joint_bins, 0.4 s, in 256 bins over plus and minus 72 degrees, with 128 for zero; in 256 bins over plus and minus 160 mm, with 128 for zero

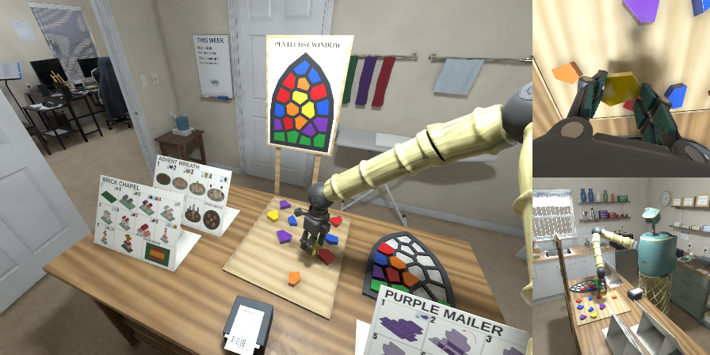R joints 122 29 32 110 -70 -44 17, 692 -177 960, 0 1 -100, 66 -75 -1, 55. Torso joints 758. Base. Head 0 33. Camera 139 -1 1626, 83 0 -55, 0 -100 0

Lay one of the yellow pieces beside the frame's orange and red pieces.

131 148 123 127 123 122 76 99 127 128 128 128 128 128
